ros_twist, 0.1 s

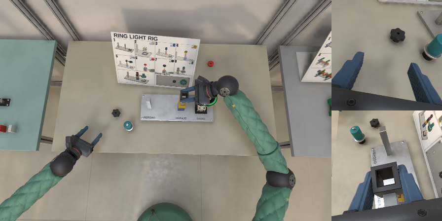R 892 -47 208, -1 78 -63, 100 2 0, 36. L 725 384 97, 76 -34 -55, -40 -92 1, 70. Base. Camera 587 29 1106, 25 0 -97, 4 -100 1

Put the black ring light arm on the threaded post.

right_twist: {linear: {x: 0.000, y: 0.000, z: -0.039}, angular: {x: 0.00, y: 0.00, z: 0.00}}
right_gripper: {position: 0.000}
left_twist: {linear: {x: 0.000, y: 0.000, z: 0.000}, angular: {x: 0.00, y: 0.00, z: 0.00}}
left_gripper: {position: 0.070}
cmd_vel: {linear: {x: 0.000, y: 0.000}, angular: {z: 0.00}}
